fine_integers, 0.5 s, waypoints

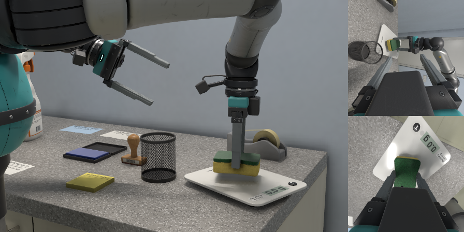R 486 -232 63, -1 2 -100, -97 -26 0, 55. L 441 -55 222, 23 -87 -43, 12 -41 90, 80. Camera -405 -590 362, 85 49 -21, 50 -87 -1
48607,-23190,6270,-24849,19066,282,5482,44092,-5462,22159,20008,2699,1619,7985

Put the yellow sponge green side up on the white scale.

48698,-23336,4259,-24888,19091,157,5400,44074,-5495,22148,19997,2691,1618,8000
